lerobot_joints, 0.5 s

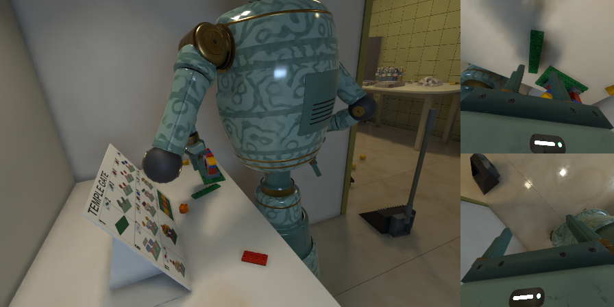R joints -44 9 0 117 134 111 113, 26 -335 733, -34 -30 -89, -62 78 -3, 110. L joints -10 38 -25 137 75 -121 172, 222 198 861, -2 -17 -99, 100 -9 0, 50. Torso joints 396. Base. Camera -492 624 1240, 72 -59 -37, -66 -75 -8
{"right_j1.pos": -43.6, "right_j2.pos": 8.7, "right_j3.pos": -0.2, "right_j4.pos": 117.3, "right_j5.pos": 134.1, "right_j6.pos": 110.6, "right_j7.pos": 113.3, "right_grip.pos": 100, "left_j1.pos": -9.8, "left_j2.pos": 37.8, "left_j3.pos": -25.3, "left_j4.pos": 137.0, "left_j5.pos": 75.3, "left_j6.pos": -120.7, "left_j7.pos": 171.9, "left_grip.pos": 46, "t1.pos": 396.3, "forward.pos": 0.0, "left.pos": 0.0, "turn_left.pos": 0.0}

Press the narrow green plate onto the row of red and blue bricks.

{"right_j1.pos": -43.6, "right_j2.pos": 8.7, "right_j3.pos": -0.3, "right_j4.pos": 117.4, "right_j5.pos": 134.0, "right_j6.pos": 110.8, "right_j7.pos": 113.3, "right_grip.pos": 100, "left_j1.pos": -18.4, "left_j2.pos": 28.8, "left_j3.pos": -21.7, "left_j4.pos": 130.2, "left_j5.pos": 59.3, "left_j6.pos": -111.0, "left_j7.pos": 161.4, "left_grip.pos": 46, "t1.pos": 395.5, "forward.pos": 0.0, "left.pos": 0.0, "turn_left.pos": 0.0}
